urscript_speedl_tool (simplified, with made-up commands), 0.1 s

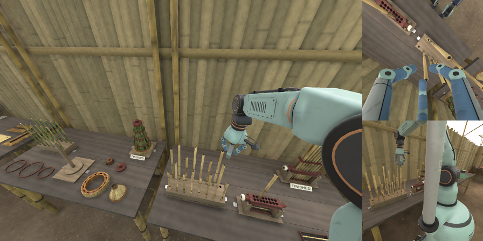R 233 446 394, 0 100 0, -100 0 4, 32, tips 0 -24 147, 21 12 147, -21 12 147. Base. Head 11 34. Camera 854, 0 56 83, 100 0 0

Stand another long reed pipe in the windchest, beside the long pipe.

speedl(in_tool([-0.090, 0.223, -0.007, -0.01, -0.06, -0.38]), a=5)
rq_move(197)
set_thumb([0.000, 0.000, 0.000])
set_index([0.000, 0.000, 0.000])
set_middle([0.000, 0.000, 0.000])
set_base([0.000, 0.000, 0.00])
set_head([0.00, 0.00])
